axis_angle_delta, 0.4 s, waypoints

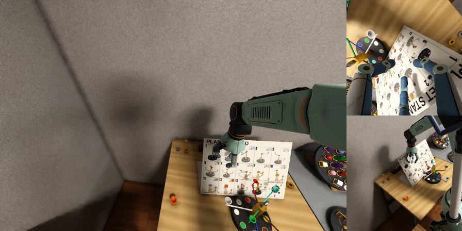R 412 27 237, -1 0 -100, 99 10 -1, 46, tips 0 -31 146, 27 15 146, -27 15 147. Base. Camera 54 220 733, 79 10 -61, 12 -99 0

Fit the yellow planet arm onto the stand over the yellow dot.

position: 5.6 7.4 6.4; rotation: -0.08 0.02 -1.00 2.3; gripper: 4.6; thumb: 0.0 0.0 0.0; index: 0.0 0.0 0.0; middle: 0.0 0.0 0.0
base: 0.1 0.0 0.0
